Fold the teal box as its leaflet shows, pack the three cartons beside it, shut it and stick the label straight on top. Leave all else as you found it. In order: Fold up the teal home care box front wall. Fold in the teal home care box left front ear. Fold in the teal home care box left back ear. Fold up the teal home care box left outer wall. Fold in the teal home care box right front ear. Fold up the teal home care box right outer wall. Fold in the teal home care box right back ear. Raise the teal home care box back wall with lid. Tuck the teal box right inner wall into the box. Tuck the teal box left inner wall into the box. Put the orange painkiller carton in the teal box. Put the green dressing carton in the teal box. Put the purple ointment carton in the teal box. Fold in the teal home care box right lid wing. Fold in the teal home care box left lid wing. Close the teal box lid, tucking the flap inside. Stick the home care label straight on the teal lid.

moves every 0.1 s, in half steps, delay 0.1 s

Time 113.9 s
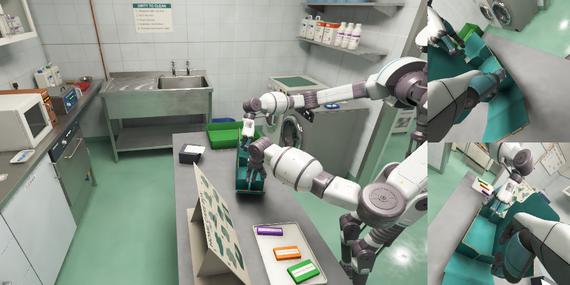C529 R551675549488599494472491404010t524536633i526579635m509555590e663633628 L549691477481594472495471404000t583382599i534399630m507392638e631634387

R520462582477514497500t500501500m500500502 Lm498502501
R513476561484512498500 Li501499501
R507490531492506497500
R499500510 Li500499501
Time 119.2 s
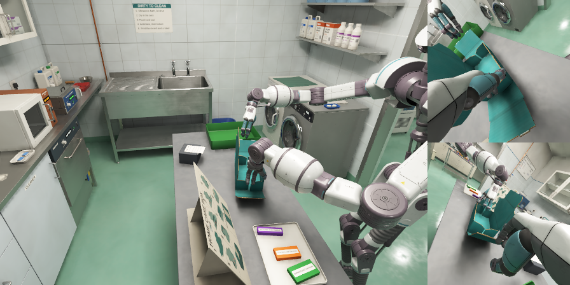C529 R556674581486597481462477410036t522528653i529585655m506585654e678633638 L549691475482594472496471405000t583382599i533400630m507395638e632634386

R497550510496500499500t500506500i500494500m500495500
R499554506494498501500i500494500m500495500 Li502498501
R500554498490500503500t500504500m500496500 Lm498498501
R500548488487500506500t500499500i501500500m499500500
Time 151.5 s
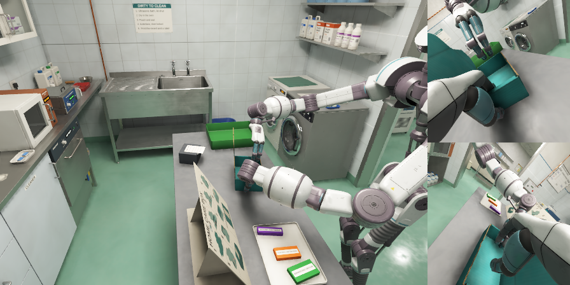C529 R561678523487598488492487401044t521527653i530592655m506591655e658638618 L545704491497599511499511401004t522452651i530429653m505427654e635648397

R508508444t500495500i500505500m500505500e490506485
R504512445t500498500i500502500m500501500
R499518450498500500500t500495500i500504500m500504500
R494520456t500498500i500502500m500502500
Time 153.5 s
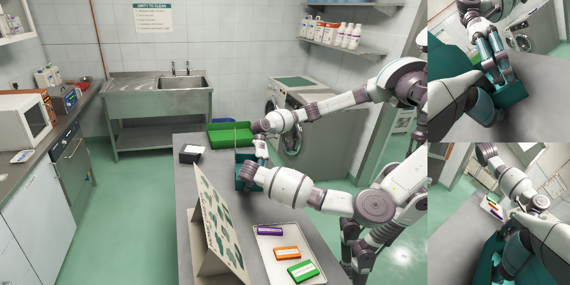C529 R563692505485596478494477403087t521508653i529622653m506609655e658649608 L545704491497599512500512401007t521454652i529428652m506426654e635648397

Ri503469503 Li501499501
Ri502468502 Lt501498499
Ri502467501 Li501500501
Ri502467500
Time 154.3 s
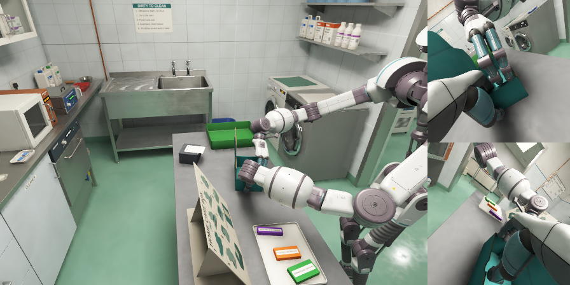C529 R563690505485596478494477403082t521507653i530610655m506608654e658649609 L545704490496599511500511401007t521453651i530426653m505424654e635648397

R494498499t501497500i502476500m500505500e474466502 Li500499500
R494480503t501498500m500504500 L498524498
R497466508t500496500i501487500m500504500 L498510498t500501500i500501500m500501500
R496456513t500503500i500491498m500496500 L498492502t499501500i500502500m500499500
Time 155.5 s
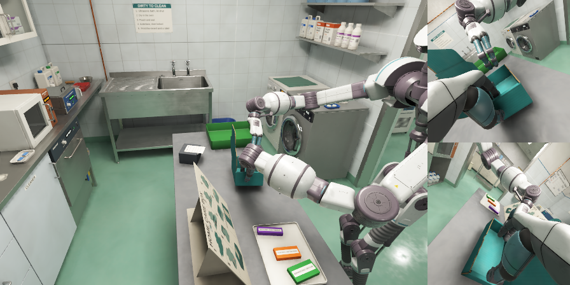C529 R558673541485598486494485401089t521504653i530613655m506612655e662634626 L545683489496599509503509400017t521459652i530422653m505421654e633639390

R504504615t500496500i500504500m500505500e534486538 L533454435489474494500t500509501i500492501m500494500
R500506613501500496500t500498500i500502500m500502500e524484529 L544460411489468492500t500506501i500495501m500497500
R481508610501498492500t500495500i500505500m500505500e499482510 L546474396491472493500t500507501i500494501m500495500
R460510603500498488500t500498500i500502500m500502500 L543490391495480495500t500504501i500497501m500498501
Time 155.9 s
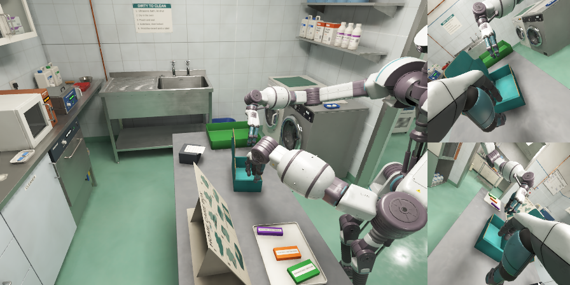C529 R558673563486598486494485401096t521500653i530617655m506616655e668631632 L553673474498600502522502402030t521466653i530415654m505416654e638634376

R442514589502496486500t500495500i500504500m500505500 L538506387497488496500t500506500i500495500m500495500
R432514576502496484500t500498500i500502500m500502500 L534510384500494498500t500502500i500498500m500499500
R443512555502498486500t500495500i500505500m500505500 L534510384502496498500t500505500i499496500m500496500e572472423
R463510536503498490500t500493499m500507500 L538512383t500502500i499498500m500498500
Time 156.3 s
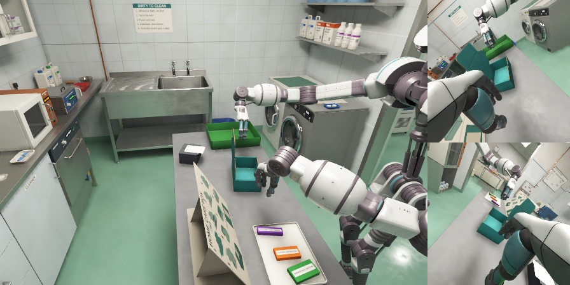C529 R545675583498599484495484401106t521495653i530622655m506620655e654625623 L562673446499600500531501405040t521471653i530410655m505412654e657628353

R482504517t501491499i500505500m500510500 L540510385500498498500t500505500i500495500m500495500
Ri500505499 L540508387500496498500t500502500i500499500m500499500
R502506500i500504499 L538508387500496498500t500505500i500496500m500496500
L536510386502496498500t501502500i500499500m500498500
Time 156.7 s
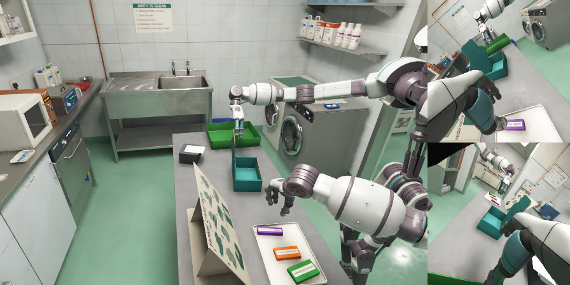C529 R544674586500599485496485401119t522487652i530629654m506630655e650623620 L571674421499600501533501406047t521475653i530407655m505409655e673620339

L536510384502496498500t501504500i500497500m500496500
L536510384500496498500t500502500i501500500m500499500e566442456
L536514386500496500500t500503500i500499500m500497500
R500504500 L535520392500496500500m500499500
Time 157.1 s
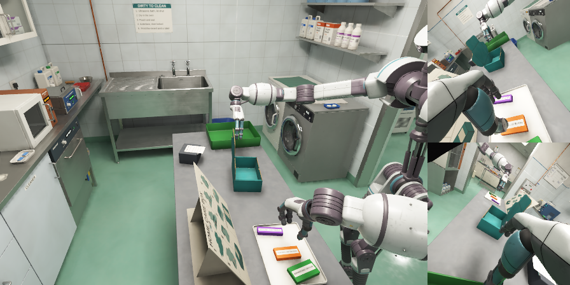C529 R543674586500599486496486401119t522486652i530629654m506630655e650623620 L578675395499600502536502407053t521479653i530405655m505405655e688608329

L531538409t500503500i500498500m500497500
L522552430500498498500t500501500i500499500m501499500
L512572460t500502500i500498500m501497500
L506582485m500499500
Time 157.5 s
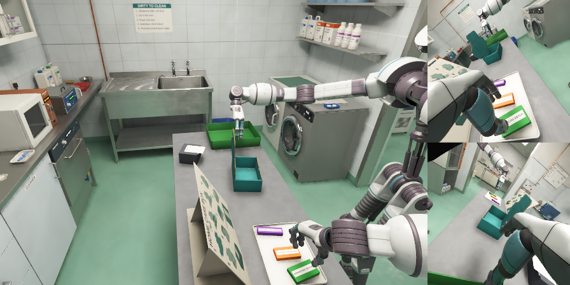C529 R544675586500599486496486401119t522486652i530629654m506630655e650623620 L583686380499600502538502407057t521481653i530403655m506403655e695604327

L502574498t500503500i500497500m500497500
L500554500
L500528502
L502510500
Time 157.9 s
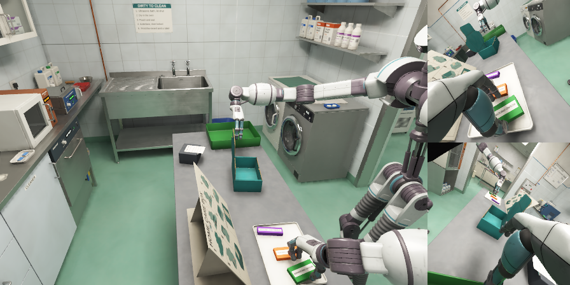C529 R543675586500599486496486401119t522486652i530629654m506630655e650623620 L583698379500600502537502407062t521483653i530401655m506400655e693610328

hold
hold
hold
hold
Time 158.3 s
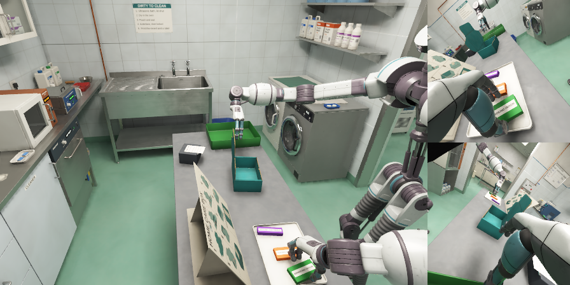C529 R543675586500599486496486401119t522486652i530629654m506630655e650623620 L584698379500600502537502407063t521483653i530401655m506400655e693610328

R502500500 L500500500
R504500499 L502498500
hold
L502500500
R500500500
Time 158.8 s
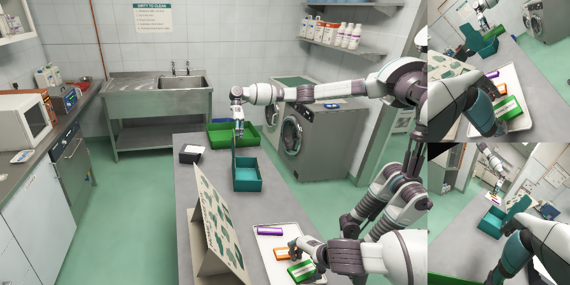C529 R544675585500599486496486401119t522486652i530629654m506630655e651624620 L584698379500600502537502407063t521483653i530401655m506400655e694610328

hold
L500504500
L502516500
L502526502
L500526502
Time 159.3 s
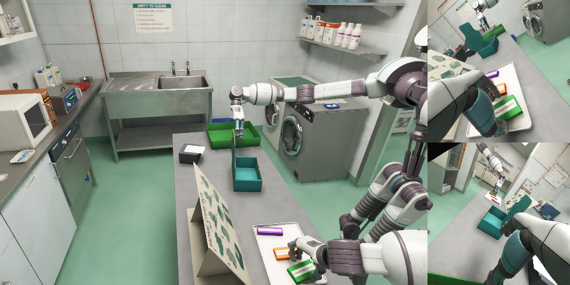C529 R544675585500599486496486401119t522486652i530629654m506630655e651623620 L584700379500600502538502407063t521483653i530401655m506400655e693611329

L500522500
L502530500e496506503
L502534500
Lt500500501
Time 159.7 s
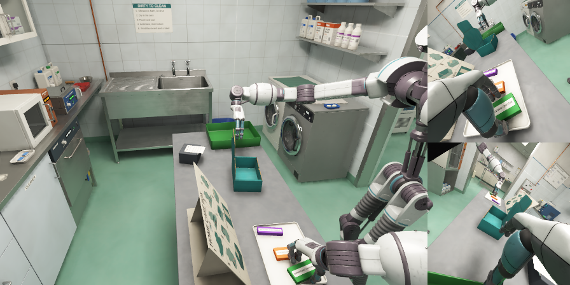C529 R545675586500599486496486401119t522486652i530629654m506630655e651624620 L584701379500600499538499407063t521484653i530401655m506400655e692611329

hold
L502532498
L502532498508500503500
hold
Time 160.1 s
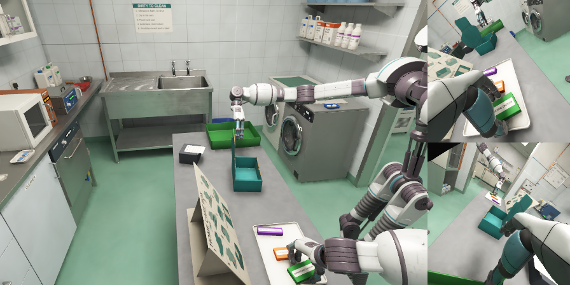C529 R545675586500599486496486401119t522486652i530629654m506630655e651624620 L584702379501600497538497408063t521484653i530401655m506400655e692611329

Lt500501501
L502528498
L502522498
L502518498t500498501i500503500m500503500
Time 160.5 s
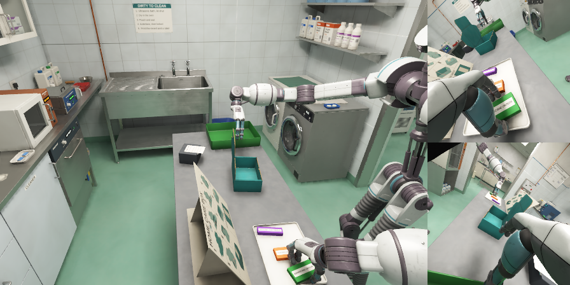C529 R544675586500599486496486401119t522486652i530629654m506630655e651624620 L584702379501600497538497408062t521483653i530401655m506400655e692611329

Lt500495500i500506500m500507500
L502518500t500491500i500505500m500505500
Lt500496500i500505500m500505500
Lt500496500i500505500m500505500
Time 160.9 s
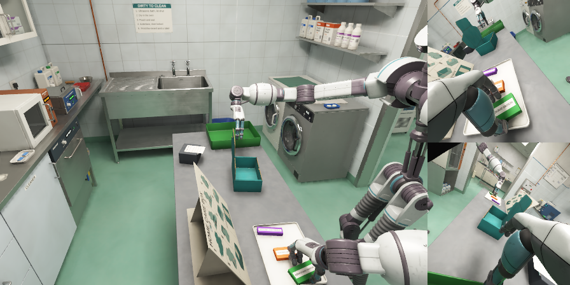C529 R544675586500599486496486401119t522486652i530629654m506630655e650624620 L584701379501600499538499408055t521481653i530406655m506406655e692611329

Lt500495500i500505500
Lm500500499
Li499500500m500499500
Li500499500
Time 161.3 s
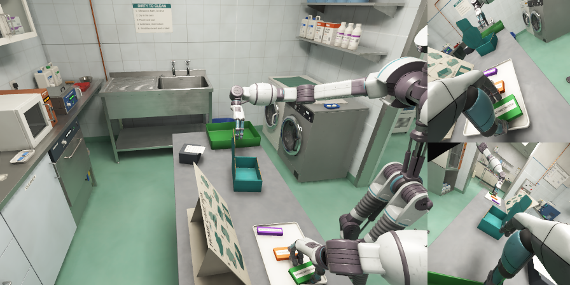C529 R544675586500599486496486401119t522486652i530629654m506630655e651624620 L584701379500600499538499408053t521482653i530410655m506408654e693611329

R498502498 Lt500494500
hold
Lt500493500
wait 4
Lt500497500i500501500m500501500
Lt500493499i500503499m500502499
Lt500492499i500504499m500503499
hold
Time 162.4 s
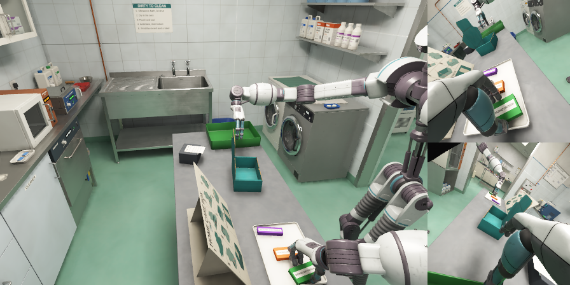C529 R544675586500599486496486401119t522486652i530629654m506630655e651624620 L584701379500600499538499408052t521482653i530410654m506408654e693611329

hold
hold
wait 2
L500496502
L498468502
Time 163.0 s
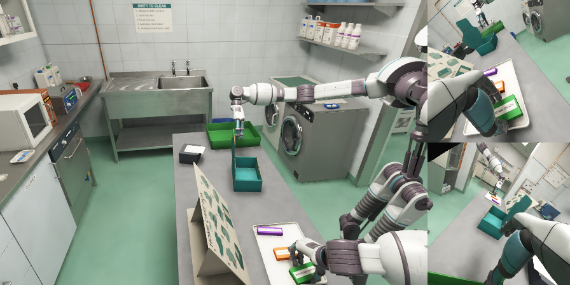C529 R544675586500599486496486401119t522486652i530629654m506630655e651624620 L584701379500600499538499408051t521481653i530411654m506409654e693611329

L496428503i500503500m500502500
L497400507t501496500i500503500m500502500
L494404527t500495500i500503500m500503500
L491436536t500500501i500497501m500500501
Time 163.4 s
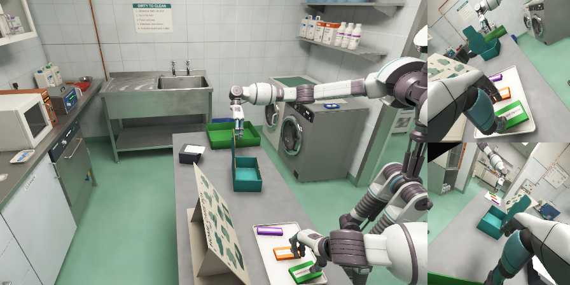C529 R544674585500599486496486401119t522486652i530629654m506630655e651623621 L583687380499600501538501408041t521473652i530414654m506411654e695604327

L493476521
Lm500499500
hold
L500502498500502500500
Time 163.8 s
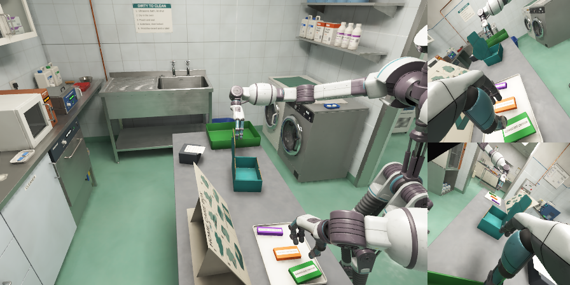C529 R544675586500599486496486401119t522486652i530629654m506630655e651624621 L582679385500600501538501407041t521473653i530411655m506411655e694603327

hold
hold
L500502500
R500500500 L497504505500502500500t500502500i500498500m500498500
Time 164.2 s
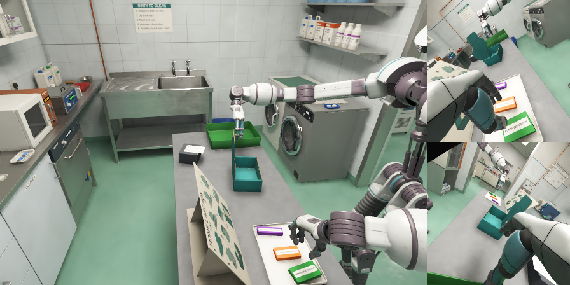C529 R544674586500599486496486401119t522486652i530629654m506630655e651623620 L582679384499600501537501407042t521473653i530411655m506411654e693604327

L488512518500510500500t500503500i500497500m500497500
R500500500 L481524533500520500500t500501500i500499500m500498500
L471538549500528500500t500504500i500496500m500496500
L465546554500530500500t500502500i500499500m500499500
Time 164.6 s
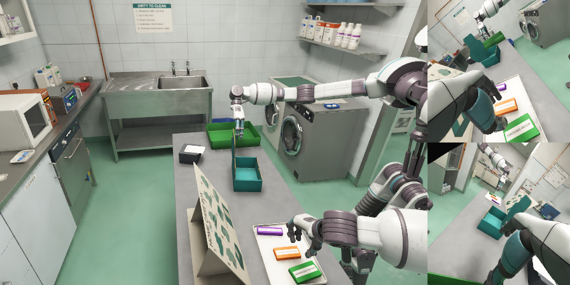C529 R544674586500599486496486401119t522486652i530629654m506630655e651623621 L580681388499600502530502405046t521475653i530409655m506409654e689609329

L470554547500524500500t500505500i500495500m500496500
L480556531500516500500t500501500i500499500m500499500
L494552515500508500500t500504500i500496500m500496500
L501540504t500506500i500494500m500494500
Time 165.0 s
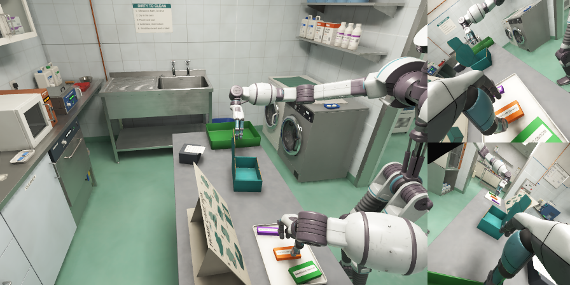C529 R544674586500599486496486401119t522486652i530629654m506630655e651623621 L573694398500600502511502401053t521479653i530405655m506406654e677624339

L502522500
L500508500498500500500
hold
L500500500
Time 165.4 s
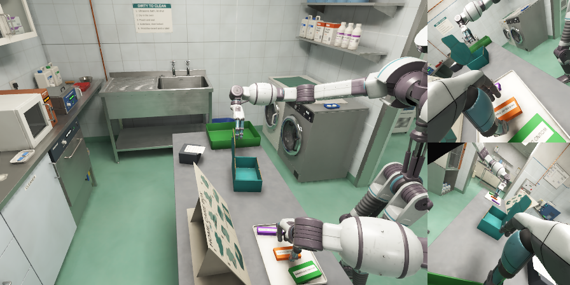C529 R544674585500599486496486401119t522486652i530629654m506630655e651623621 L574698398500600502511502401064t521484653i530400655m506400654e677626339

hold
hold
L502500498
hold
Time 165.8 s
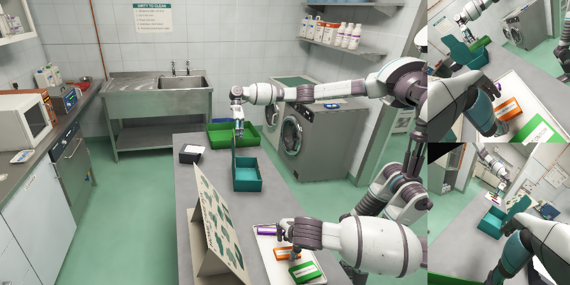C529 R544674586500599486496486401119t522486652i530629654m506630655e651623621 L574698398500600501511501401064t521484653i530399655m506400654e677626339

hold
L502512500i500501500
L502522498500498500500i500499500m500499500
L502526498
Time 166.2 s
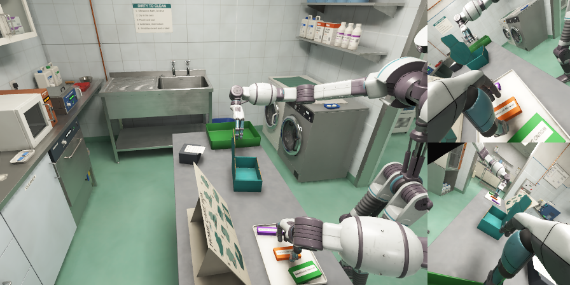C529 R544674586500599486496486401119t522486652i530629654m506630655e651623621 L574699398500600501511501401064t521484653i530399655m506400654e678626339

L502524498i500499500
L500522500
L500520502
L500516502
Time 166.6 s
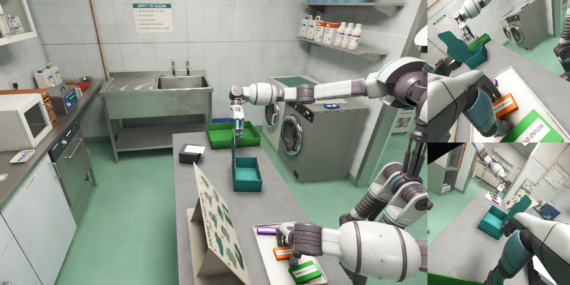C529 R544674586500599486496486401119t522486652i530629654m506630655e651623621 L574703398500600501512501401066t521485653i530399655m506399654e678628340

L500516500502500500500
L500514500e500500500
Le500498498
hold
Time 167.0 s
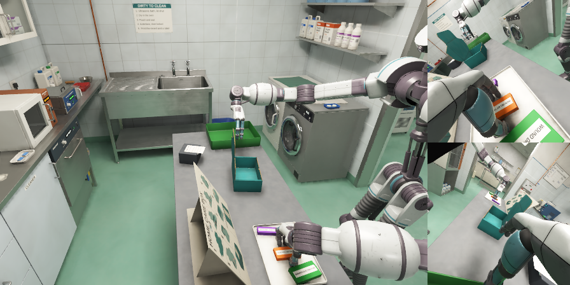C529 R544675586500599486496486401119t522486652i530629654m506630655e651623620 L574704398500600500512500401066t521485653i530399655m506399654e677627340

hold
L500508500
L500500500t500498500i500502500m500502500
Lt500495500i500505500m500505500
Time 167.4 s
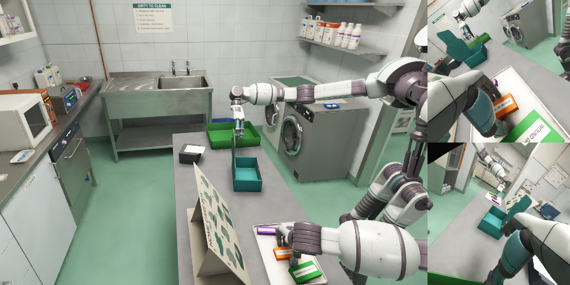C529 R544675586500599486496486401119t522486652i530629654m506630655e651624621 L574704398500600501512501401066t521485653i530399655m506399654e677627340

L500500500t500491500i500509500m500508500
Lt500488500i500510500m500510500
Lt500489500i500511500m500511500
Lt500490500i500506500m500505500
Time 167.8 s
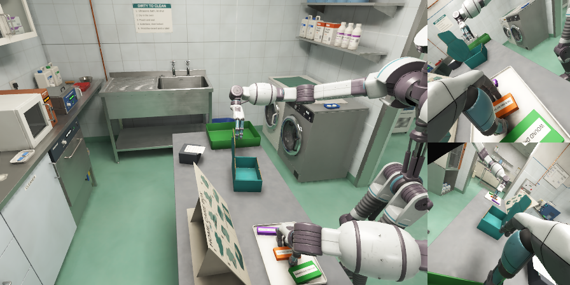C529 R544674586500599486496486401119t522486652i530629654m506630655e651623621 L574703398500600501512501401048t521477653i530408655m506408654e678627340

Lt500502500i500506500m500505500
Lt500499499i500502499m500500499
Lt500495498i500504498m500501499
Lt501489498i500504498m500501499
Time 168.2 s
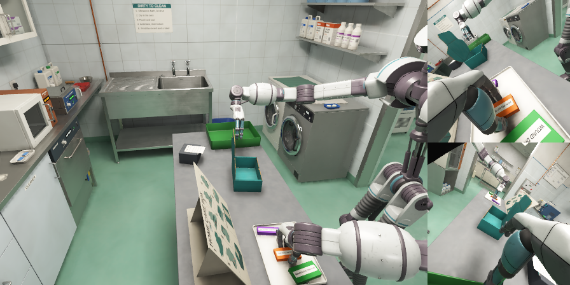C529 R544674586500599486496486401119t522486652i530629654m506630655e651623621 L574703398500600502512502401043t521476653i530413654m506412654e678627340

Lt501490499
Li500506500m500503500
hold
hold
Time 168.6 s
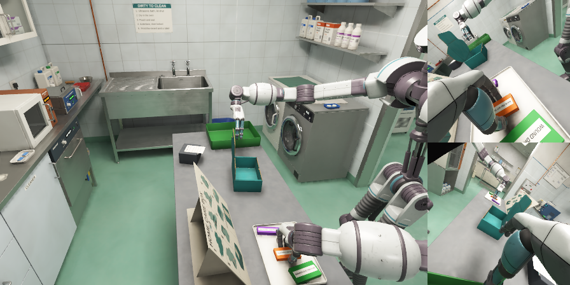C529 R544674586500599486496486401119t522486652i530629654m506630655e651623621 L574703398500600502512502401042t521474653i530412655m506411654e678627340

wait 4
L500502500
hold
hold
L500480502
L500454502
L498424500
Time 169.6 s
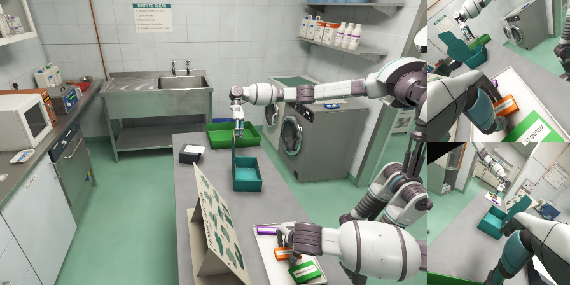C529 R544675585500599486496486401119t522486652i530629654m506630655e651624621 L574700398500600502512502401041t521474653i530413655m506412655e678625339

L499406504
L495408521
L488422542500498498500
L478446572500494498500e466500517
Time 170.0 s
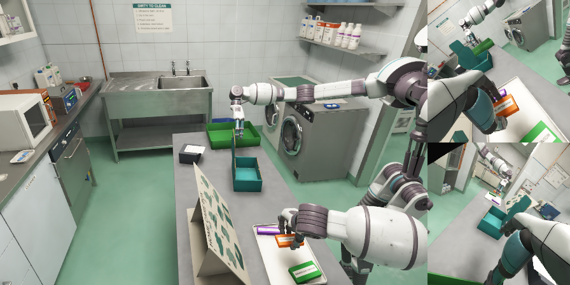C529 R544674585500599486496486401119t522486652i530629654m506630655e651623621 L573681401499600501512502401041t521474653i530413655m506412655e676620338

L469468595500492500500e454512529
L467484610500492500500e445524540
L468492612500492500500e442530547
L466492614500492500500e441530551
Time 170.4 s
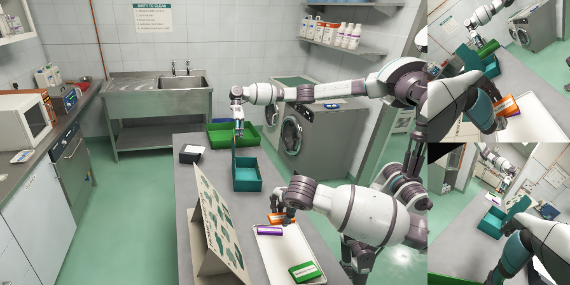C529 R544675586500599486496486401119t522486652i530629654m506630655e651623620 L567675422500600501518501402041t521474653i530413655m506412655e665624346

L466492614500492500500e439528555
L466494614500494502500e440526559
L466492614500494502500e440522561
L468494614500492500500
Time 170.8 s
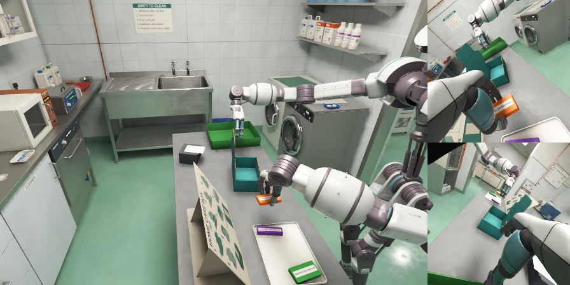C529 R544674586500599486496486401119t522486652i530629654m506630655e651623620 L559673447500600501523501403041t521474653i530413655m506412655e651630359

L470496613500494500500
L472496615500498502500
L474496615500502502500
L480502616500508502500
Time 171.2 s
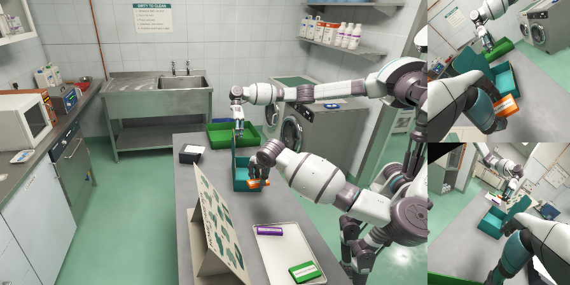C529 R544674586500599486496486401119t522486652i530629654m506630655e651623621 L553672472501600500526500403041t521474653i530413655m506412655e638634376

L485506617500512502500e449508584
L485506617502514502500e452504588
L486508615502516502500e457504591
L489520603502514502500
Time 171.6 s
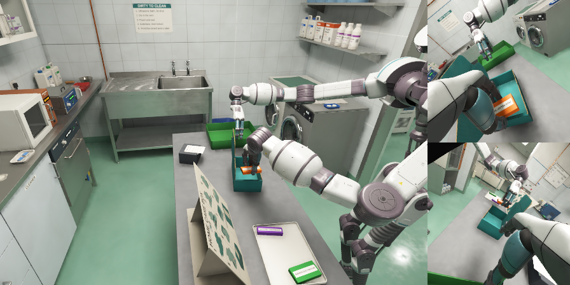C529 R544674586500599486496486401119t522486652i530629654m506630655e651623620 L549673498501600501517501401041t521474653i530413655m506412655e627635396

L492536586502512502500
L494556557502508502500
L497574533500504502500
L500586512
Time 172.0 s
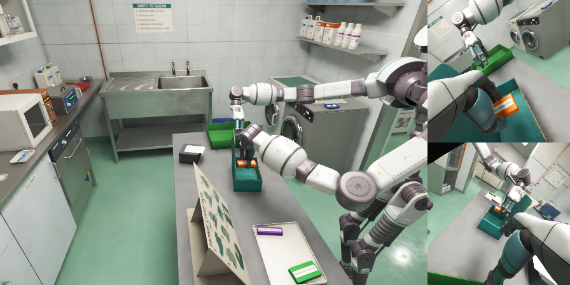C529 R544675586500599486496486401119t522486652i530629654m506630655e651623620 L547683515500600501509501400041t521474653i530413655m506412655e624640409

L500584502
L499568496
L502552500e508516503
L500538500
